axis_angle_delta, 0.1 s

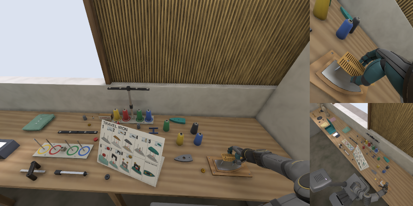R 417 -284 898, 1 1 -100, 100 -2 1, 41, tips 12 12 104, 18 66 105, 4 66 105. Base. Camera 26 161 1575, 80 3 -59, 4 -100 0

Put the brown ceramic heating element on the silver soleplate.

position: 0.0 0.0 -0.6; gripper: 2.6; thumb: 0.4 2.8 -0.7; index: -0.1 -1.9 -0.4; middle: 0.0 -0.9 -0.3
base: 0.0 0.0 0.0
